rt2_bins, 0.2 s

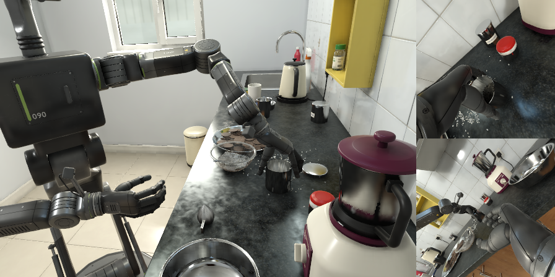R 387 163 1009, -26 97 0, 97 26 0, 42, tips 15 18 124, 21 75 125, 4 75 125, -12 76 121, -28 78 109. L 524 502 966, 0 0 -100, -71 -70 0, 94, tips 15 8 124, 21 -102 126, 4 -101 125, -12 -102 122, -27 -98 106. Camera 980 -40 1410, -76 50 -42, 57 82 -6

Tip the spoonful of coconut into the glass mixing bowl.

0 128 128 128 128 128 128 144 128 128 128 128 128 128 128 128 128 128 128 128 128 128 128 128 128 128 128 128 128 4 128 128 128 128 128 128 128 129 128 128 128 128 128 132 130
